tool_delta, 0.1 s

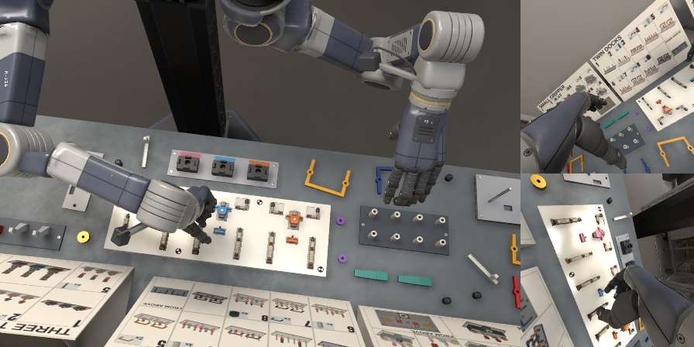R -91 909 221, 41 85 -34, -27 47 84, 17, tips 15 24 124, 15 69 125, 6 43 74, -10 40 66, -21 39 60. L 245 725 290, 0 100 0, 12 0 99, 96, tips 15 12 123, 21 -106 124, 4 -106 125, -13 -107 122, -28 -104 102. Base. Camera 1006, 2 93 36, 100 -2 0

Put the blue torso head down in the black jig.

R498505503498507517500t500500500i500500500m500500500r500500501l500500500 L500500500500500500500 B500500500
